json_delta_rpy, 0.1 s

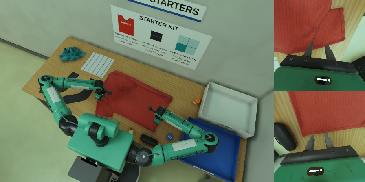R 440 -255 920, 9 1 -100, 99 -7 9, 36. L 433 261 919, -8 0 -100, -99 9 8, 42. Base. Camera -90 -242 2303, 45 16 -88, 37 -93 3

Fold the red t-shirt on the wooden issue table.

{"right": {"position": {"x": -11.5, "y": 1.1, "z": -3.8}, "rotation": {"roll": -0.3, "pitch": 0.8, "yaw": -0.3}}, "left": {"position": {"x": -20.7, "y": -3.4, "z": -3.8}, "rotation": {"roll": 0.1, "pitch": 0.0, "yaw": -0.7}, "grip": 0.41}}
